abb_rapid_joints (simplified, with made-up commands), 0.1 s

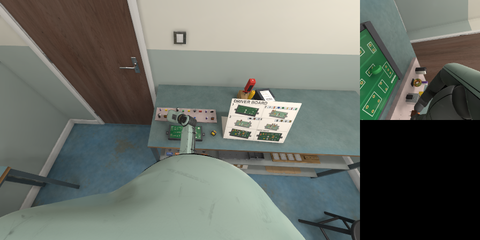R joints -8 10 80 40 -51 -109, 663 179 65, 66 -3 -75, 3 100 0, 0, tips 19 44 149, 22 70 151, 8 53 81, -14 50 72. Torso joints 790. Base. Camera 97 16 936, 52 12 -84, 23 -97 0
MoveAbsJ [-8.0,9.5,80.1,40.0,-50.9,-109.4], v10, fine, tool0;
g_MoveTo 0.0;
Set_thumb [19.1,43.5,149.1];
Set_index [21.5,70.4,151.0];
Set_middle [8.1,53.0,81.4];
Set_ring [-13.8,49.9,72.3];
Set_torso [789.7];
Set_base [0.0,0.0,0.0];

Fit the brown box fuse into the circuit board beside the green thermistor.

MoveAbsJ [-12.2,4.9,86.1,29.0,-43.6,-93.0], v500, fine, tool0;
Set_thumb [20.1,49.3,147.6];
Set_index [22.4,64.4,149.5];
Set_middle [8.0,52.8,80.8];
Set_ring [-13.7,49.2,72.0];
